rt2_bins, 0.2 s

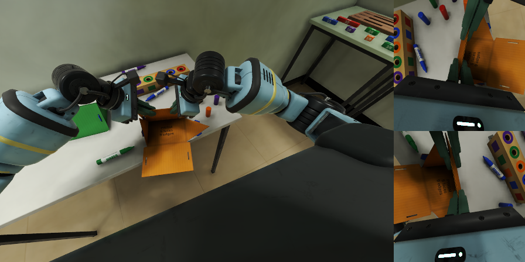R 537 -80 85, 40 39 -83, 92 -24 33, 1. L 556 -8 90, 12 -58 -81, -93 23 -30, 7. Base. Camera 200 -26 469, 50 -20 -84, -38 -93 0

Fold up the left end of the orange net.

0 128 128 128 128 128 128 255 128 128 128 128 128 128 254 128 128 128
